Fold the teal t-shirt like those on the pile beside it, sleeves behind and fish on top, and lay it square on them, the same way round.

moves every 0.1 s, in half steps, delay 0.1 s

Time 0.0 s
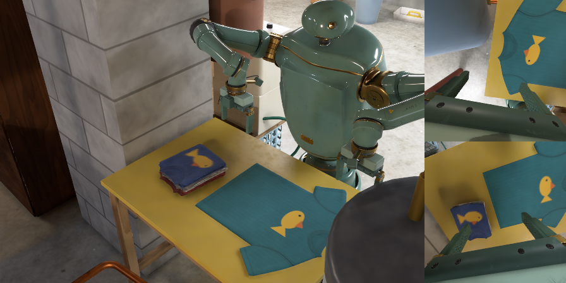C536 R514711569500600500566500425110e486653635 L598722498500600499434500575110e666645509

hold
R502504501500504500500 L501504503500504500500
R504512505500512500494 L499510504500512500494
R506520506500518500500 L498516506500518500500
R506524506500520500496 L497518508500520500490
R506528506500524500500 L498520511500524500500
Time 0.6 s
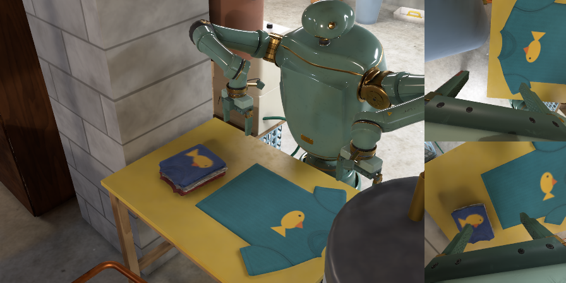C536 R515715569500600500557500418100e485656635 L598725499500600500443500582110e666648508

R507530507500526500495 L499522509500526500485
R509532508500528500500 L498526511500526500500
R508534510500528500496 L496528509500528500496
R508536510500530500500 L495528511500532500500
R508538510500532500494 L497528512500532500494
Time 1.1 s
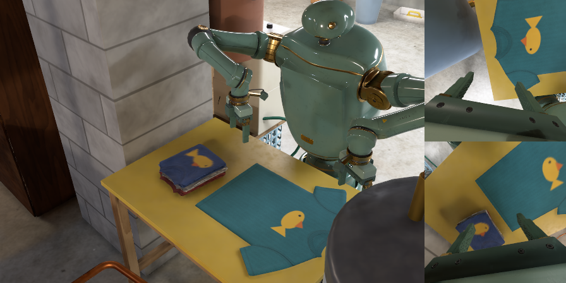C536 R517724571500600500534500406091e483661635 L597733501500600500467500594091e664652504

R511540509500534500500 L497530512501532503500
R511542509499534502495 L497532512501534503495
R510542511500534500500 L497532512500536500500e494524487
R510540511500536500495 L497532512500536500495
R510542511500536500500 L497532512500536500500
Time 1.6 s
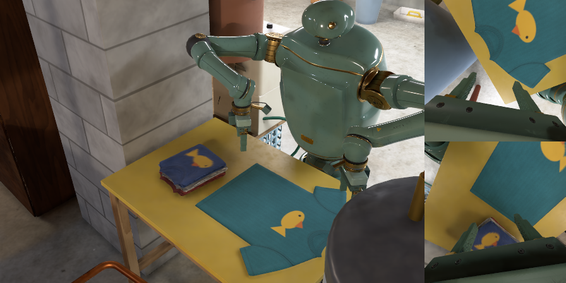C536 R519735574500600500502500400075e482669635 L596741505500600500498500600075e662658501

R510542511498534499494 L497532512500536500494
R508542510498534499500 L497532512500534500500
R510540511500536500496 L496532514499534502496
R511540509499534502500 L497532512499534502500
R511540509499534502495 L497530512502534501495
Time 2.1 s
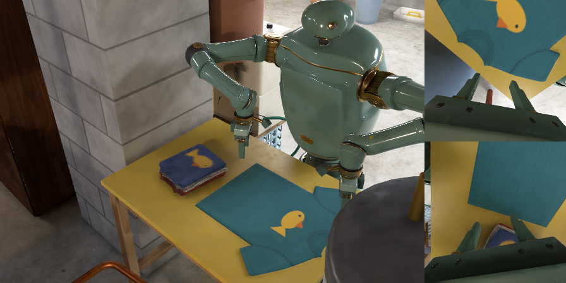C536 R522747576500600500469500405065e481678635 L595750508500600500531500595065e657661498

R508538510500532500500 L495528511502532501500
R508536510500532500496 L498528511500532500496
R509536508500530500500 L498528511500530500500e487518491
R509534508500528500497 L498526511500528500497
R507530507500526500500 L497524508499524502500
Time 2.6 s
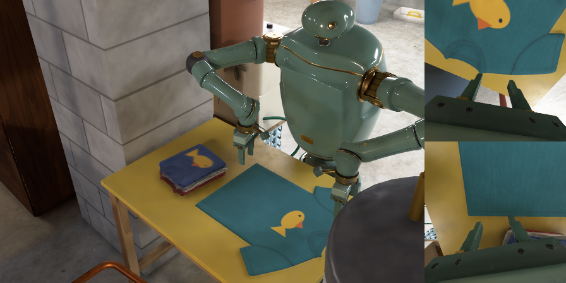C536 R524757578500600500443500418053e481686634 L594758510501600500557499582053e653665496

R506526509500524500497 L497520508499524502497
R506524506500520500500 L499518509500522500500
R506522506500518500500 L500516507500518500500
R504516505500512500500 L499512504500512500500
R502506504500506500500
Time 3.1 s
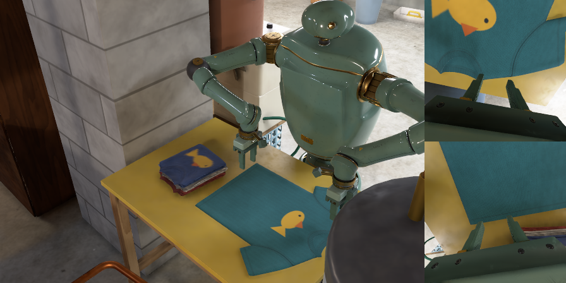C536 R525763580500600500430500429050e481691635 L593763512500600500570500571050e649666495

hold
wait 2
R500500500 L500500500
R500506500 L499506502
R502516501 L499514502
R502522501 L499522502
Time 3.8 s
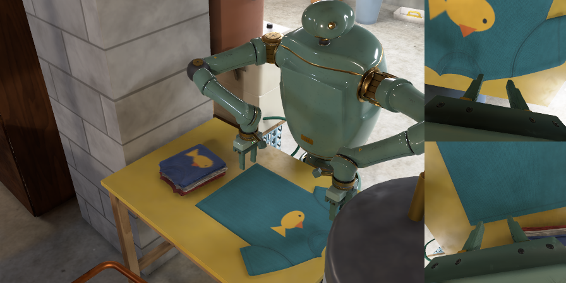C536 R525764580500600500429500430050e481693635 L593764512500600500571500571050e648667494

R502526504 L497524501
R501526503497500501500 L497526501502502501500
R501526503 L499526502
R502522501 L499522502499500502500
R502518501 L499518502
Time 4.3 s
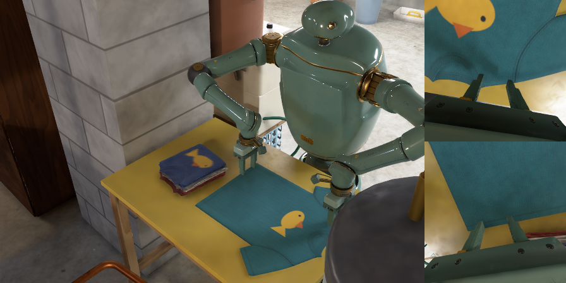C536 R525771581500600499429500430050e482697635 L592771512500600500571500570050e644670493

R501510503 L500510500
hold
hold
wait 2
R500500500
R500502500 L500502500
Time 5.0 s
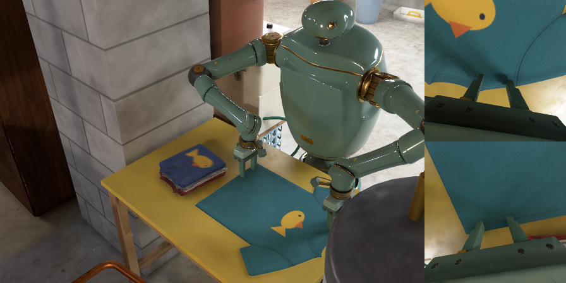C536 R525773581500600499429499430050e482698635 L592773512500600500571500570050e643671493

R502504501 L500504500
R502504501 L501504503
R500504500 L501504503
R500504500 L500504500
R500504500 L500504500
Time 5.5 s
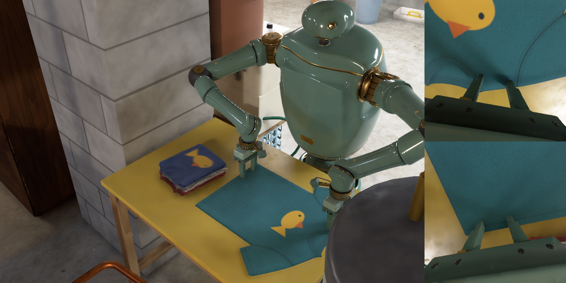C536 R525775581500600499429500430050e482698635 L592775512500600500571500570050e642671493

R500504500 L502504501
R500506500
L500504500
R500504500
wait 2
R500504500500500500495 L502504501500500500495
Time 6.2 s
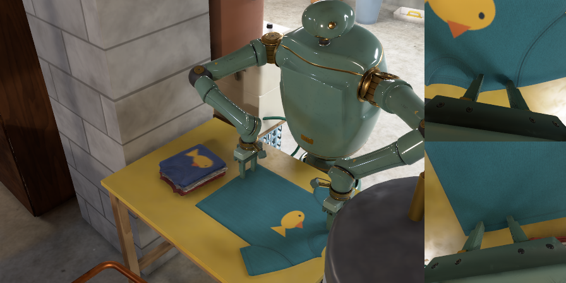C536 R525775581500600499429500430050e482699635 L592775512499600500571501570050e642672493

hold
hold
hold
R500504500500500500495 L500504500501500498495
hold
hold
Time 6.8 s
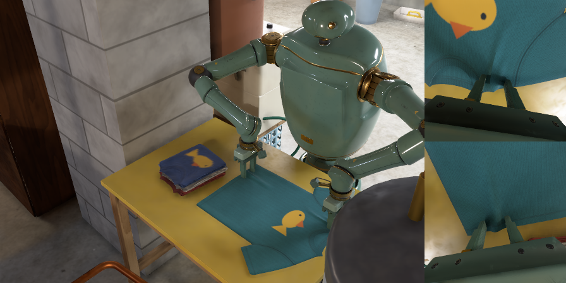C536 R525775581500600500429500429040e482699635 L592775512500600500571500570040e642671493

hold
R500504500500500500495 L502504501502500501495
hold
R500504500500500500497
hold
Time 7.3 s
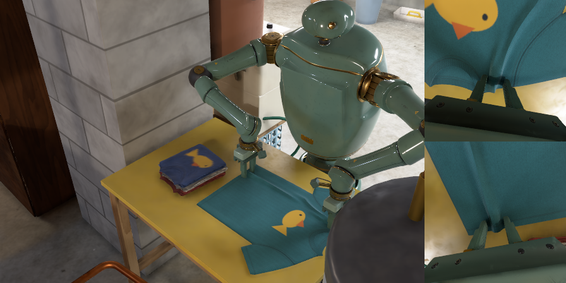C536 R525775581500600500429500429033e482699635 L592775512499600500571501570035e643672493

R500504500500500500497 L502504501501500498495
hold
L502504501500500500497
hold
R502506501500500500495 L502504501501500498497
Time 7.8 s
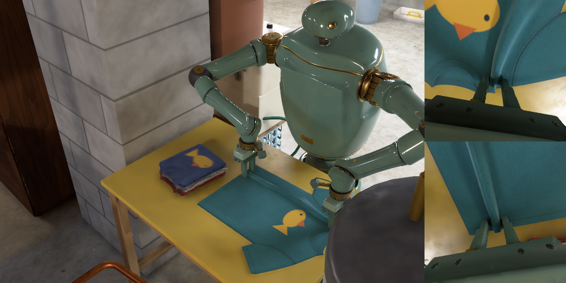C536 R525775581500600500429500429030e482699635 L592775512499600500571501570028e643672493

hold
R499504502
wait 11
R502506501
hold
hold
R499504502
hold
hold
hold
hold
hold
R500506500
hold
hold
R499504502 L503506499
hold
L502504501
hold
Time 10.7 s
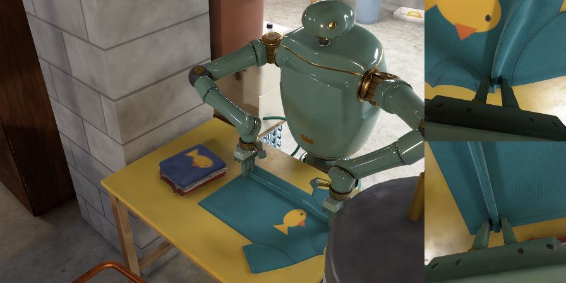C536 R526775581500600499429500429025e482699635 L592775512499600500571500570025e642672493

hold
R502506501
hold
R499504502
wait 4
R500506500
hold
hold
hold
R501504503
hold
hold
hold
R500506500
hold
hold
R500504500
R499504502500500500495 L502506501500500500495
hold
L503504499
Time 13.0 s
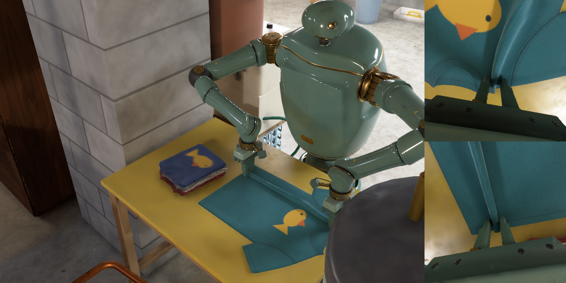C536 R525775581500600499429500429020e482699635 L592775512499600500571501570020e642672493

hold
R502506501502500501495 L502504501501500498495
hold
R500504500500500500497 L502506501500500500497
hold
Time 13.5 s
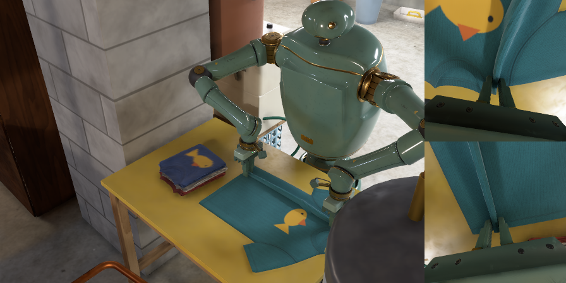C536 R525775581500600500429500429013e482699635 L592775512499600500571501570013e642672493

R500506500500500500497 L502504501501500498497
hold
R499504502500500500497
hold
R500504500500500500497 L503504499500500500497
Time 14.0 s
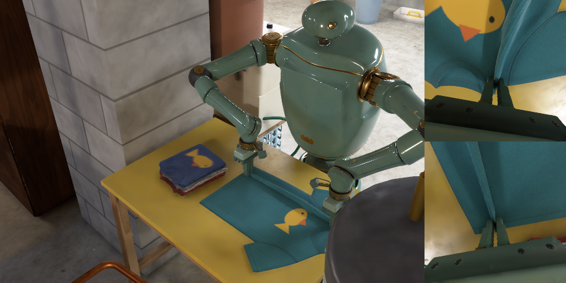C536 R525775581500600499429499429008e482699635 L592775512500600500571500570010e642671493

hold
R500506500500500500504
R500500500 L500500500500500500500
hold
hold
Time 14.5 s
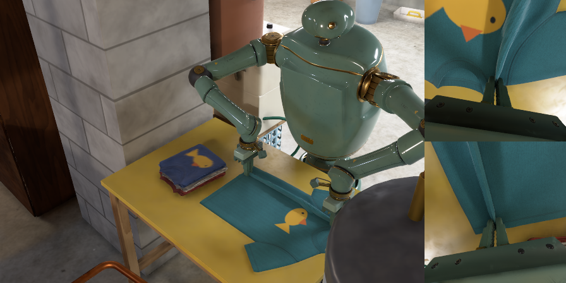C536 R525775580500600499429500429006e482698635 L591775512499600500571500570006e642671493

hold
hold
R500500500500500500495 L500500500500500500495
hold
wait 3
R500492500 L500492500
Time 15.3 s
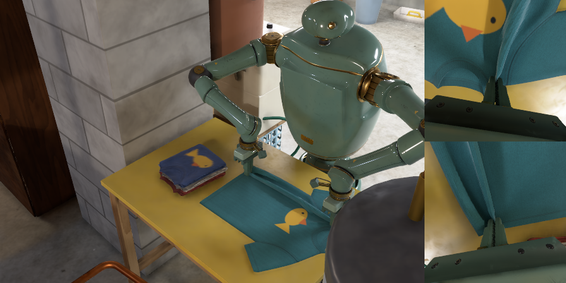C536 R525775580500600499429500429003e482698635 L591775512499600500571500570004e642671493

R500484500499500502500 L500484500497500501500
R498476499498500503500 L499476497
R497470498498502503500 L498470496496498502500
R496466495498502503500 L495466497
R494462494498500503500 L492464495496500502500
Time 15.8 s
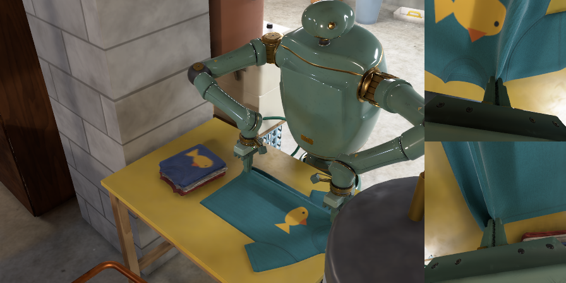C536 R525768580498600498429497430003e481694635 L591768511498600498571503571004e645668494

R491460492498500503500 L491460492496500502500
R489458491497500505500 L490458489495500504500
R489456488495500504500 L489456488497500505500e523486508
R487454487495500504500 L487454487497500505500e521484509
R484452485497500505500 L484454485495500504500e514480507
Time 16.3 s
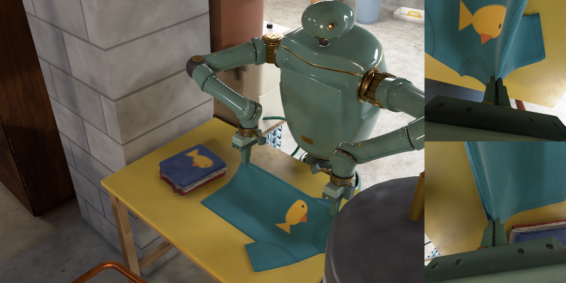C536 R522757577494600494429492430003e480687635 L588757508494600495571508570004e650663496

R480452482497500505500 L480454482495500504500e507478507
R480456482497500505500 L480454480495500504500e506484506
R478458479495500504500 L478456479495500504500e506484506
R478458476495500504500 L478458476495500504500
R475460476497500505500 L476462475495500504500
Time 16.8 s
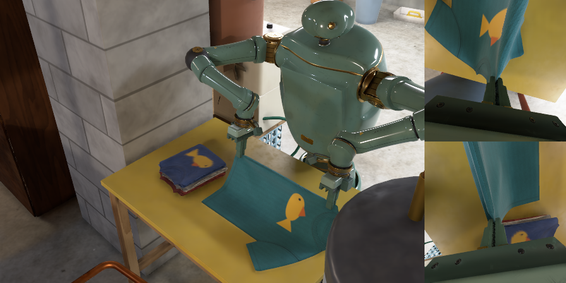C536 R516745571490599490430486430003e480679635 L582745503491599490570513570004e651658498

R473462475496500507500 L472464474495500504500
R473466475494500506500 L473468472494500506500
R472470474495500504500 L473472472496500507500
R470474473495500504500 L473474472497500505500
R471480471497500505500 L473478472495500504500
